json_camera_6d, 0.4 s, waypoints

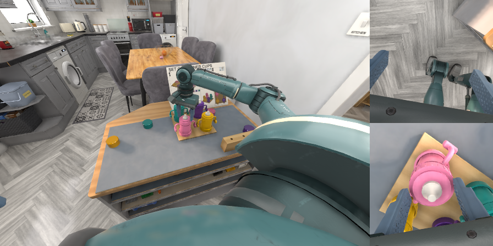R 3 -33 615, -1 76 65, -90 -29 33, 58. L -460 204 243, 0 76 65, 71 -46 53, 110. Base. Head -38 41. Camera 512, 0 -75 -66
{"right": {"position": [0.003, -0.033, 0.615], "rotation": [-0.445, 0.583, -0.679, -0.895, -0.295, 0.334], "gripper": 0.058}, "left": {"position": [-0.460, 0.204, 0.243], "rotation": [-0.701, -0.465, 0.541, 0.714, -0.455, 0.532], "gripper": 0.110}, "base": [0.000, 0.000, 0.000], "head": [-0.668, 0.718]}

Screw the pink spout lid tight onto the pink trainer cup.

{"right": {"position": [0.003, -0.030, 0.617], "rotation": [-0.155, 0.652, -0.743, -0.988, -0.105, 0.115], "gripper": 0.058}, "left": {"position": [-0.460, 0.203, 0.243], "rotation": [-0.701, -0.465, 0.541, 0.714, -0.455, 0.532], "gripper": 0.110}, "base": [0.000, 0.000, 0.001], "head": [-0.666, 0.718]}
